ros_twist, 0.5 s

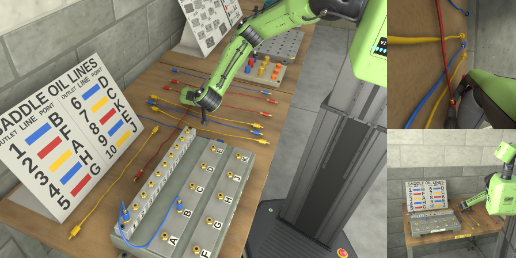R 103 -562 3, -76 -22 -62, 28 -96 0, 3, tips 17 35 105, 18 62 108, 7 43 67, -10 41 59. Base. Camera 891 32 706, -60 -46 -65, -62 78 3

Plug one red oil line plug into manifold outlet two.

twist: {linear: {x: 0.063, y: 0.021, z: 0.071}, angular: {x: -0.04, y: -0.05, z: 0.17}}
gripper: {position: 0.000}
thumb: {thumb_x: -0.003, thumb_y: -0.011, thumb_z: 0.008}
index: {index_x: -0.002, index_y: 0.008, index_z: 0.007}
middle: {middle_x: 0.000, middle_y: 0.002, middle_z: -0.008}
ring: {ring_x: 0.000, ring_y: 0.002, ring_z: -0.006}
cmd_vel: {linear: {x: 0.000, y: 0.000}, angular: {z: 0.000}}
